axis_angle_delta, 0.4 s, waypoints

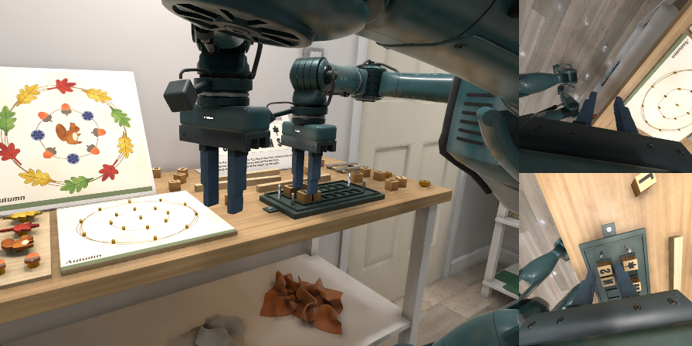R 390 -19 50, -1 1 -100, 86 -51 -1, 36. L 404 243 92, 1 1 -100, 99 -15 1, 32. Base. Camera 166 587 234, 46 -85 -25, -88 -48 2

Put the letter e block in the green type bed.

right position: 2.8 -8.2 2.5; rotation: 0.00 0.02 -1.00 28.4
left position: 0.0 0.0 0.0
base: 0.0 0.0 0.0
